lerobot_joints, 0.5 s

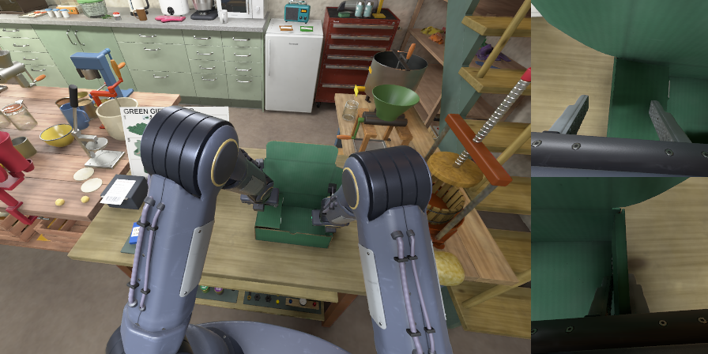R joints -36 59 -31 104 -75 7 85, 545 -109 25, 47 -8 -88, 10 -98 14, 18. L joints -38 45 -32 108 -22 13 38, 526 123 98, 42 3 -91, 8 -100 0, 80. Torso joints 526. Base. Head 11 47. Camera 50 16 740, 67 14 -73, 20 -98 0
{"right_j1.pos": -36.1, "right_j2.pos": 59.3, "right_j3.pos": -30.8, "right_j4.pos": 104.3, "right_j5.pos": -75.3, "right_j6.pos": 6.5, "right_j7.pos": 85.2, "right_grip.pos": 16, "left_j1.pos": -37.8, "left_j2.pos": 44.8, "left_j3.pos": -32.2, "left_j4.pos": 108.4, "left_j5.pos": -21.6, "left_j6.pos": 12.9, "left_j7.pos": 37.8, "left_grip.pos": 73, "t1.pos": 525.7, "forward.pos": 0.0, "left.pos": 0.0, "turn_left.pos": 0.0, "pan.pos": 11.5, "tilt.pos": 46.5}

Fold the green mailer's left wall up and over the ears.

{"right_j1.pos": -41.4, "right_j2.pos": 64.4, "right_j3.pos": -37.2, "right_j4.pos": 103.8, "right_j5.pos": -75.6, "right_j6.pos": 1.0, "right_j7.pos": 90.5, "right_grip.pos": 14, "left_j1.pos": -34.9, "left_j2.pos": 52.5, "left_j3.pos": -31.7, "left_j4.pos": 107.6, "left_j5.pos": -21.1, "left_j6.pos": 5.6, "left_j7.pos": 38.2, "left_grip.pos": 34, "t1.pos": 524.5, "forward.pos": 0.0, "left.pos": 0.1, "turn_left.pos": 0.0, "pan.pos": 11.4, "tilt.pos": 46.5}
